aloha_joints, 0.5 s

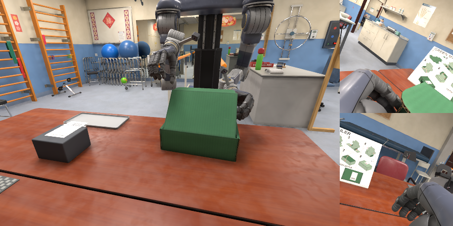R joints -5 3 -19 132 -25 -77 38, 456 -122 952, 46 15 -87, 86 -30 41, 49, tips 15 15 125, 21 79 125, 4 79 125, -12 79 121, -27 82 109. L joints 8 -27 -29 106 -100 -34 160, 444 119 840, 87 -36 -34, -44 -87 -21, 0, tips 15 -40 124, 19 -55 125, 3 -51 125, -12 -45 121, -27 -50 109. Torso joints 536. Base. Camera 1011 24 1052, -90 -22 -38, -24 97 -2
[0.140, -0.476, -0.508, 1.844, -1.752, -0.590, 2.796, 0.00, 0.015, -0.040, 0.124, 0.019, -0.055, 0.125, 0.003, -0.051, 0.125, -0.012, -0.045, 0.121, -0.027, -0.050, 0.109, -0.093, 0.059, -0.324, 2.302, -0.433, -1.337, 0.663, 0.51, 0.015, 0.015, 0.125, 0.021, 0.079, 0.125, 0.004, 0.079, 0.125, -0.012, 0.079, 0.121, -0.027, 0.082, 0.109, 0.536, 0.000, 0.000, 0.000]

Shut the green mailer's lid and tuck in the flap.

[0.142, -0.475, -0.505, 1.840, -1.745, -0.581, 2.789, 0.00, 0.008, -0.063, 0.113, 0.020, -0.039, 0.118, 0.005, -0.043, 0.121, -0.012, -0.044, 0.120, -0.027, -0.050, 0.109, -0.229, 0.432, -0.389, 2.200, -0.349, -1.887, 0.510, 0.52, 0.015, 0.015, 0.125, 0.021, 0.080, 0.125, 0.004, 0.078, 0.125, -0.012, 0.079, 0.121, -0.027, 0.081, 0.109, 0.536, 0.000, 0.000, 0.000]
